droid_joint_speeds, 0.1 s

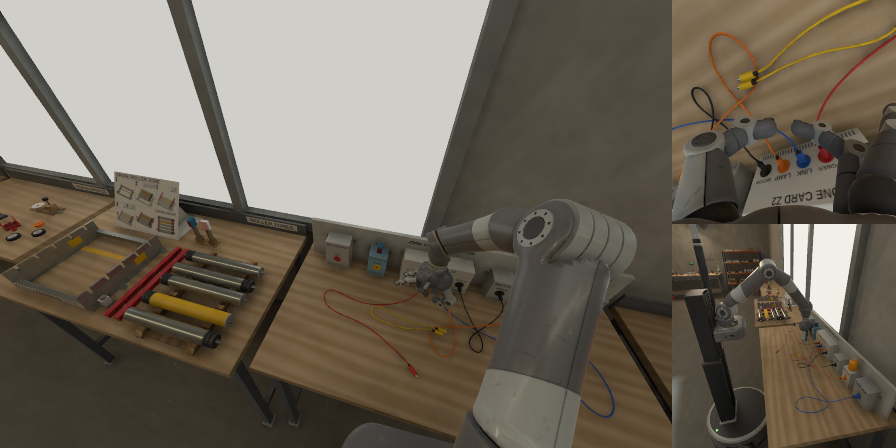R joints 21 45 24 100 -48 50 -45, 620 -48 103, 0 -10 -99, 56 83 -9, 17, tips 0 -21 158, 30 125 157, 0 19 160, -30 123 159. Torso joints 869. Base. Camera 23 175 898, 75 17 -64, 22 -98 0

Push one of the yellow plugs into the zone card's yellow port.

[0.18, -0.17, -0.08, 0.28, 0.40, -0.26, 1.13, 0.89, 0.000, 0.000, 0.000, 0.000, 0.000, 0.000, 0.000, 0.000, 0.000, 0.000, 0.000, 0.000, 0.001, 0.000, 0.000, 0.00]
